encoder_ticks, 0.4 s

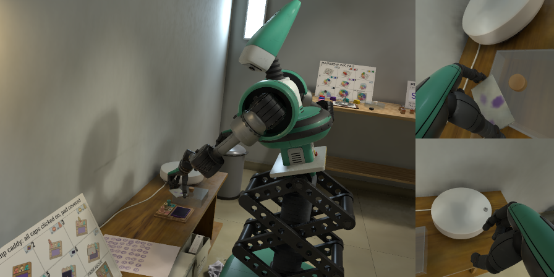R joints -47 44 41 128 -131 34 -131, 391 -416 206, 22 37 -90, 85 -53 -1, 28, tips 15 17 124, 15 77 125, 6 43 74, -10 41 66, -22 39 59. L joints 60 -2 -80 63 19 -48 33, 511 -164 50, 1 8 -100, -74 67 5, 96, tips 16 12 123, 23 -101 126, 7 -105 125, -10 -40 66, -21 -39 60. Torso joints 99. Base. Camera -69 1556 831, 25 -93 -27, -95 -29 10
1517,2549,2514,3507,557,2437,555,28,15,17,124,15,77,125,6,43,74,-10,41,66,-22,39,59,2728,2026,1141,2764,2261,1499,2427,96,16,12,123,23,-101,126,7,-105,125,-10,-40,66,-21,-39,60,99,0,0,2048

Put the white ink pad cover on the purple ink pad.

1517,2549,2514,3507,557,2437,555,28,15,17,124,16,76,125,6,43,74,-10,41,66,-21,39,59,2740,2026,1120,2758,2270,1508,2442,87,15,4,125,23,-99,126,7,-99,126,-10,-40,65,-21,-39,59,99,0,0,2048
